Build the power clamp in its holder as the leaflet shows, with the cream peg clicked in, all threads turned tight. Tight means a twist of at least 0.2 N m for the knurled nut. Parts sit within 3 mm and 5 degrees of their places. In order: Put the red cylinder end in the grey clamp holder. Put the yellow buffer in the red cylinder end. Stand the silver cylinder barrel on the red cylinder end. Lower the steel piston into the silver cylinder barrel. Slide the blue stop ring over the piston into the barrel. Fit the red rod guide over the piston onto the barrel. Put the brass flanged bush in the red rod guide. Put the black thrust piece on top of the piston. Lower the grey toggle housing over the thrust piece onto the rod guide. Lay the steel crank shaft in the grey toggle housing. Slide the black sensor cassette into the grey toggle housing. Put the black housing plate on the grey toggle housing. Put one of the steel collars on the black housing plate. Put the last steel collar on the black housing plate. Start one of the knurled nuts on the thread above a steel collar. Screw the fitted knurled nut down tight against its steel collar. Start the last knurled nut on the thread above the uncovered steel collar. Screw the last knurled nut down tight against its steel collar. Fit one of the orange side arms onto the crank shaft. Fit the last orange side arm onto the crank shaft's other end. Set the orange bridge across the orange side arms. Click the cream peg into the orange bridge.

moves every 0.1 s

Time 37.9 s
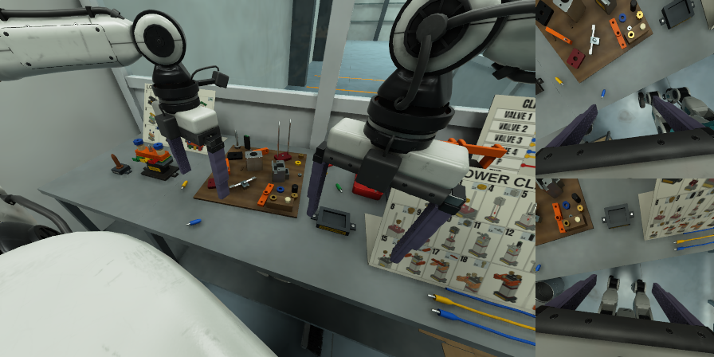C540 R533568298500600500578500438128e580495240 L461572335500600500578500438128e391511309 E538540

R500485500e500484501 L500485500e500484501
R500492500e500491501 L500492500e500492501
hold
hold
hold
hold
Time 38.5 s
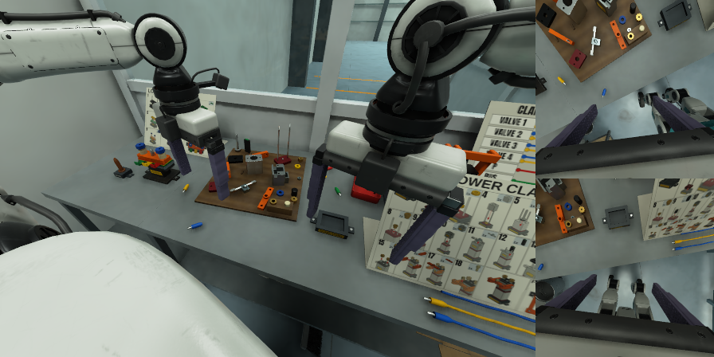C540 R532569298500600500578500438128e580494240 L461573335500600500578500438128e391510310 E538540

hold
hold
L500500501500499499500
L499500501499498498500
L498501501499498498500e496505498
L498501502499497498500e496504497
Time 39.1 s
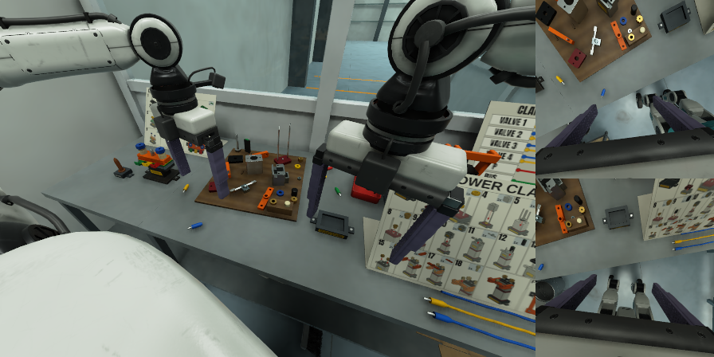C540 R533569298500600500578500438128e580494240 L461573336503600499580497440128e390512309 E538540

L499501502498497497500
L500501502497497496500
L500501503497496495500
L500502502497496495500
L501503502497496495500
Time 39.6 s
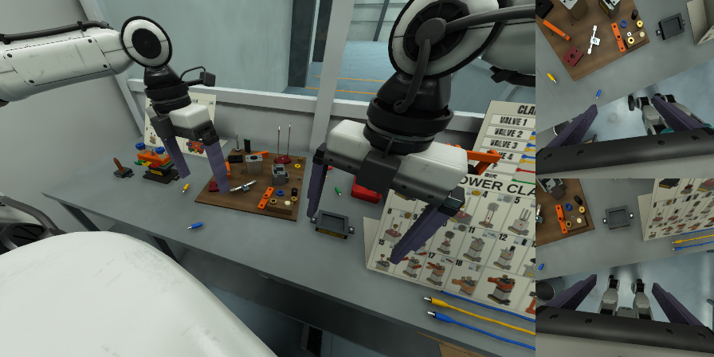C540 R533569298500600500578500438128e580494240 L461574337512599494583487446128e387519309 E538540

L503503502497497495500e496515501
L505503502496498494500e497519503
L507504502496498494500e499521505
L509504501495498494500e500521506
L512503501495499494500e502520508
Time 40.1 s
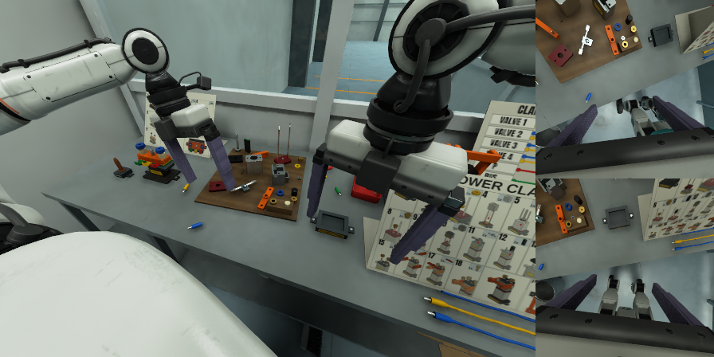C540 R532569298500600500578500438128e580494240 L465576338524596486583472452128e385529310 E538540

L514503501496500495500e505518510
L515502500496501495500e508516513
L517501500496502495500e510515513
L519500500496503496500e512514515
Re500498500 L520499500497504497500e515510516
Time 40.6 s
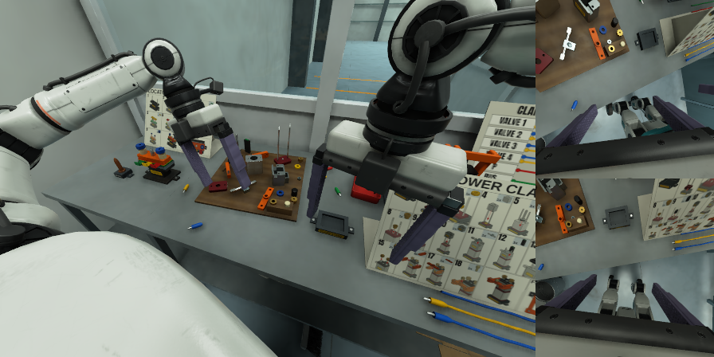C540 R533569298500600500578500438128e580494240 L474577338531592477579462452128e390538317 E538540

L520498500498505498500e515506517
Re500499499 L521496500499505499500e518502517
Re500499499 L520495500499505500500e519498517
Re500501500 L518494501500505501500e519495516
Re500502500 L517493501501505502500e519491514
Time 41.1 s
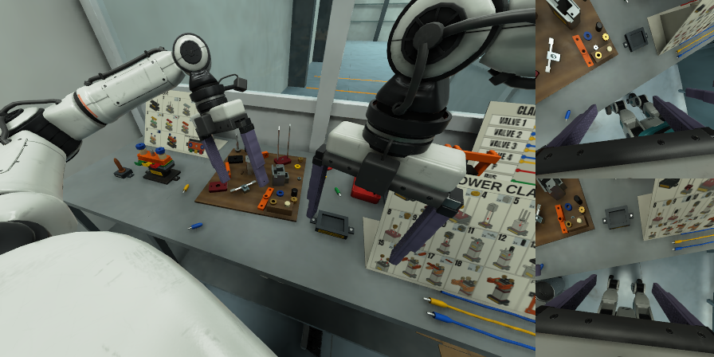C540 R533569298500600500578500438128e580493240 L485574338528592473573461445128e400539326 E538540

L515492502502504503500e519487512
L513491503503504504500e518485511
L511490504504503505500e516483509
L509489505505503505500e515481507
L506489506506502505500e515478505
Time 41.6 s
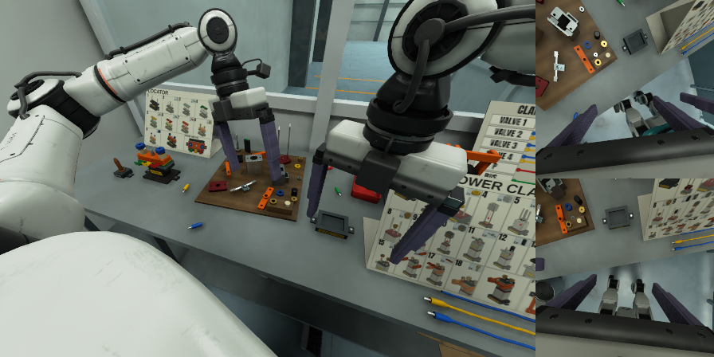C540 R532569298500600500578500438128e580493240 L491568340518596478572472437128e410529332 E538540

L504488506506501506500e511477502
L503487507506500506500e511477501
L501487508506500505500e510480500
L499488509505499505500e508480498
L497488508505499505500e506479496
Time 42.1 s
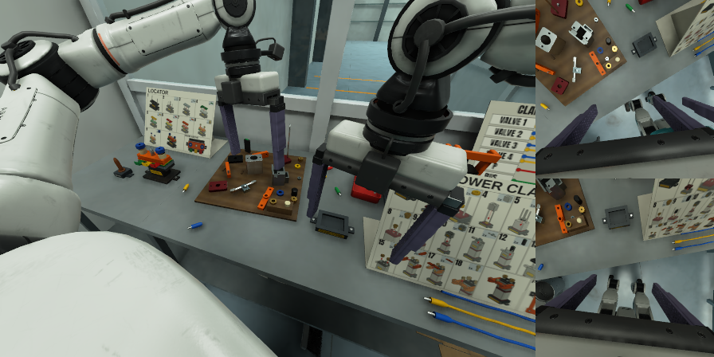C540 R532569298500600500578500438128e580493240 L492561344508599489575486435128e416517332 E538540

L497488508506499504500e505481496
L497488507505498504500e504482495
L496490507504498504500e504484495
L496491506504498503500e503488496
L497492505504498502500e502491497
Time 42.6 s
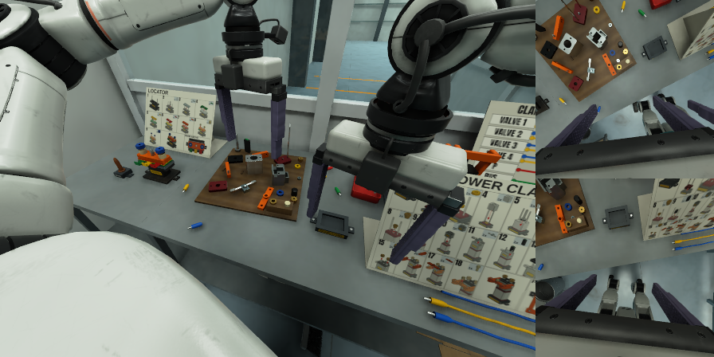C540 R532569298500600500578500438128e580494240 L490556348502600498578497437128e419508330 E538540

L498494503503499502500e502492497
L498496502e501495498
L499498502e500498499
hold
L500500500
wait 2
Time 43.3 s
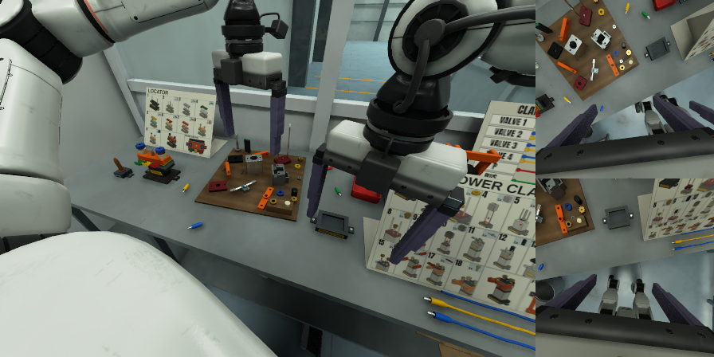C540 R532569298500600500578500438128e580493240 L489554349500600500578499438128e419506329 E538540

R506499492
R513497482
R521494470
R528492461
R533491455e531496455
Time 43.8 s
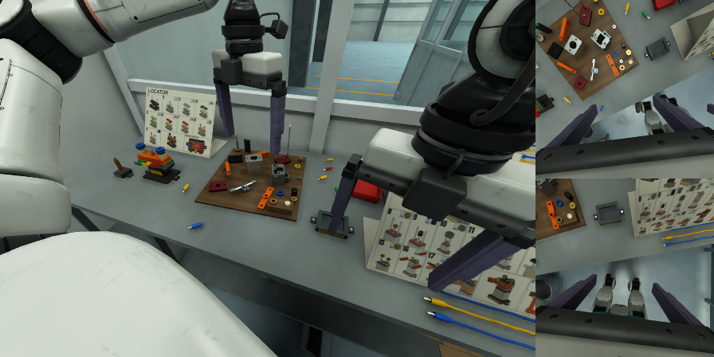C540 R541566286500600501578501438128e590492228 L489554349500600499578499438128e419506329 E538540

R534492452e530498451
R535491452e528502448
R535491452e526507446
R535491451e523512445
R535491451e519516443
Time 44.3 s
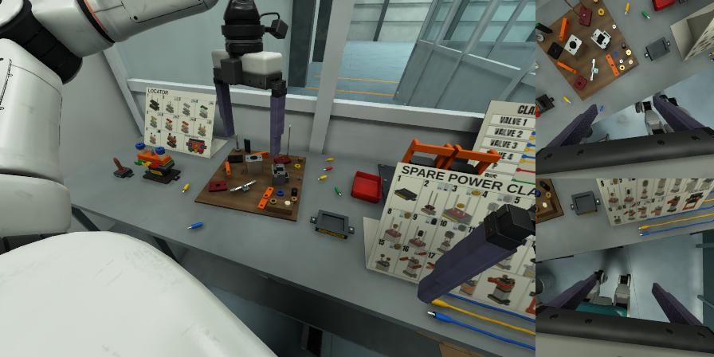C540 R560562259500600501578501438128e605494198 L489554349500600499578499438128e419506329 E538540

R535491451e515520443
R535491451e511525444
R535491451e506528446
R535491453e502531450
R531492458e499529459
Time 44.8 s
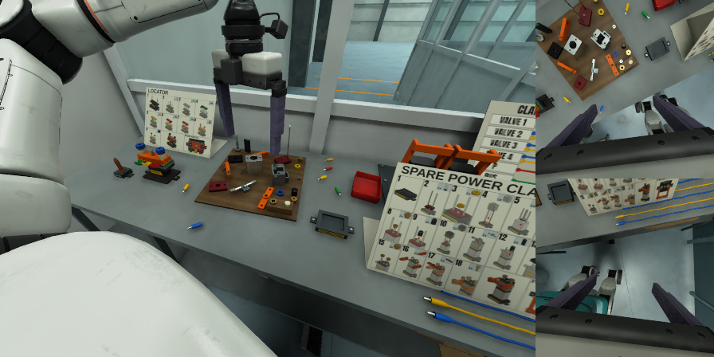C540 R579556233499600502578501438128e610510166 L489554349500600499578499438128e419506329 E538540

R526494464
R519495473
R513497483
R507498492
hold
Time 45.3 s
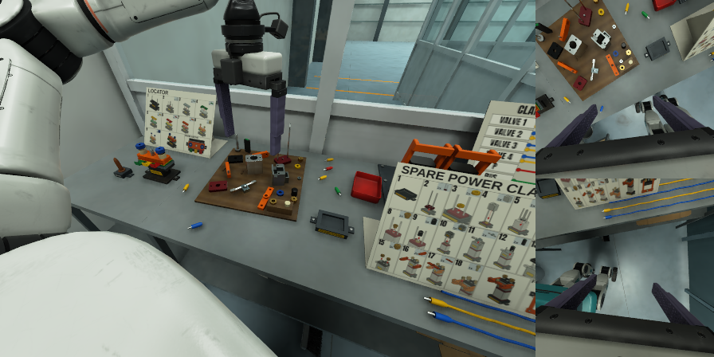C540 R588554220500600501578501438128e609520155 L489554349500600499578499438128e419506329 E538540

hold
hold
B500500503
B500500512
B500500524
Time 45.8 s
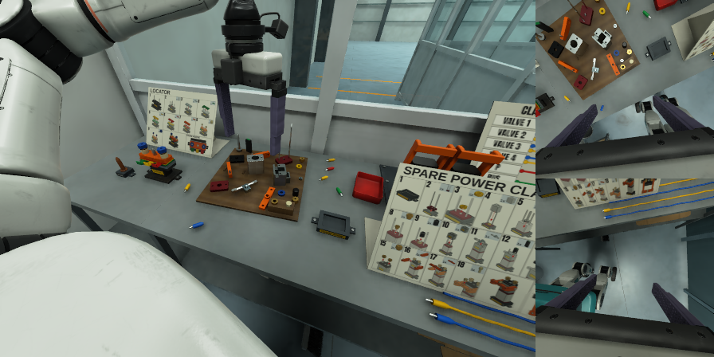C540 R588554220500600500578500438128e609519156 L489554349500600500578500438128e419506329 E538540

L499500500 B500500537
L499500500500499500500 B500500548
L499500500 B500500558
R500500501 L499500500 B500500565
B500500570
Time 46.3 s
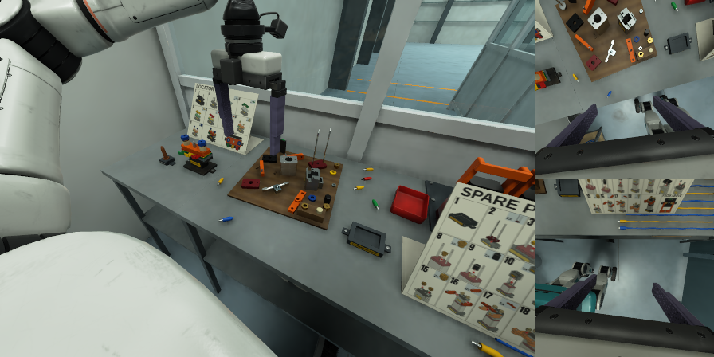C540 R588554220500600500578500438128e609519156 L489554349500600500579500438128e419506329 E538540

L499500500 B500500573
B500500574
B500500572
B500500568
B500500561
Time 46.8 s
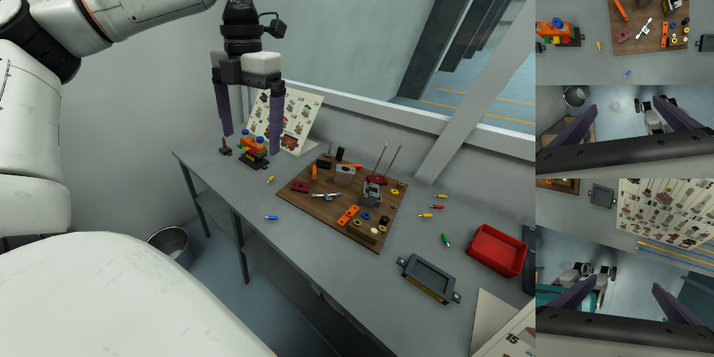C540 R588554220500600500578500438128e609519156 L489554349500600500579499438128e419506329 E538540

B500500553
L501500500 B500500543
B500500532
R500500499 B500500519
L501500500 B502500508
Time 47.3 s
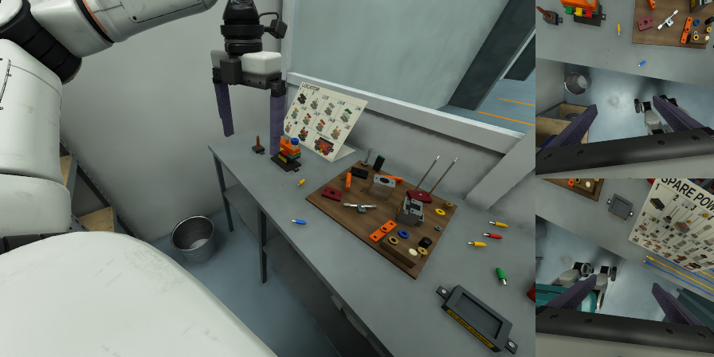C540 R588554220500600500578500438128e609519156 L489554349500600500579499438128e419506329 E538540

B511500503
R501500500 B526500504
B540500507
B548500508
L501501501 B546501508
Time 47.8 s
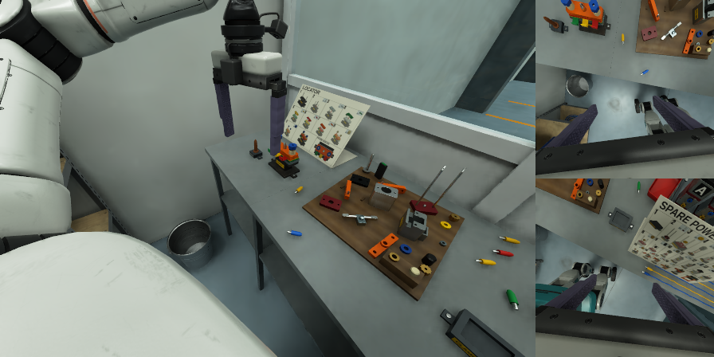C540 R588554220500600500578500438128e609519155 L489554349500600500579500438128e419506329 E538540

B536501507
B520500504
B505500499
L499498497501501500500 B498500492
B498500484
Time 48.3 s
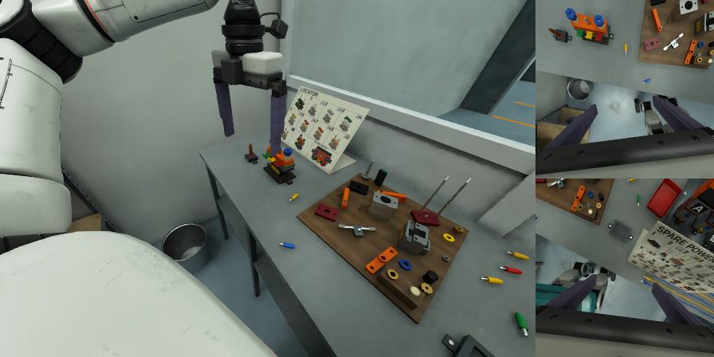C540 R588554220500600500578500438128e609519156 L489554349500600500578500438128e419506329 E538540

B499500475
B500500466
R500500499 L501500500 B501500458
B501500451
B500500444
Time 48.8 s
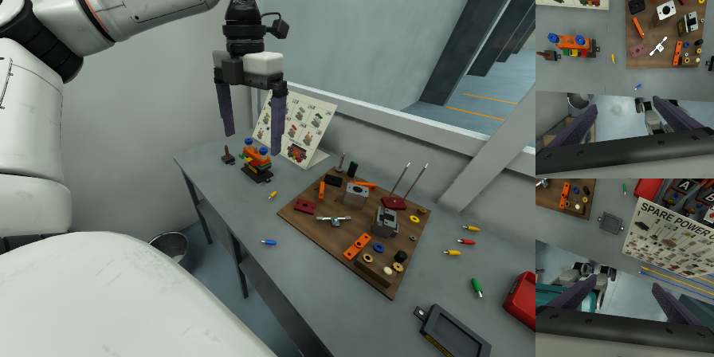C540 R588554220500600500578500438128e609519155 L489554349500600500578500438128e419506329 E538540

R500500499 B500500438
B500500433
B500500429
L501500500 B500500426
B500500423
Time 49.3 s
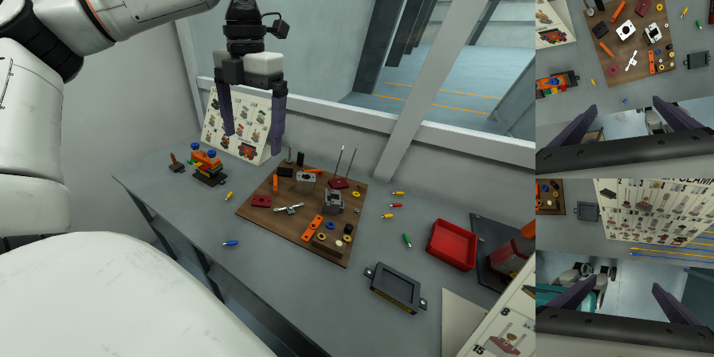C540 R588554219500600500578500438128e609520155 L489554349500600500578500438128e420505329 E538540

B500500421
B500500420
B500500420
B500500422
B500500424
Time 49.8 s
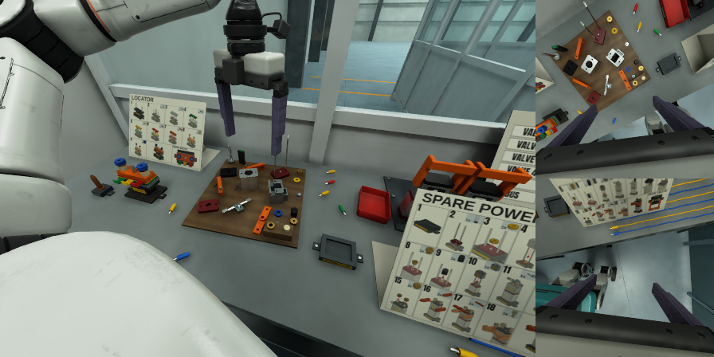C540 R588554219500600500578500438128e609520155 L490554349500600500578500438128e420505329 E538540

B500500427
B500500431
B500500436
B500500442
B500500448
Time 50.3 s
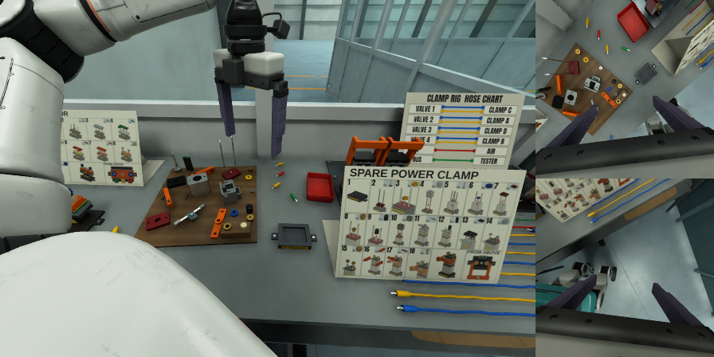C540 R588554219500600500578500438128e609520155 L490554349500600500578500438128e420505329 E538540

L499500500 B500500455
B500500463
R500500501 B500500471
B500500479
L499500500 B500500488
